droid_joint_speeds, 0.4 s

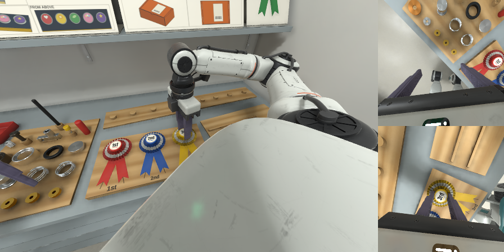R joints 75 75 -65 130 94 -101 167, 336 -307 50, 0 0 -100, -92 38 0, 43. L joints 118 34 -104 100 -66 88 -100, 441 139 132, 0 0 -100, 30 -95 0, 128. Torso joints 285. Base. Head -52 46. Camera 120 -63 415, 43 -55 -72, -78 -62 0

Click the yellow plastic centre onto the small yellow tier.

[0.06, 0.00, -0.02, 0.00, 0.03, -0.02, 0.01, 0.74, 0.00, 0.00, 0.00, 0.00, 0.00, 0.00, 0.00, 0.00, 0.000, 0.000, 0.000, 0.000, 0.00, 0.00]
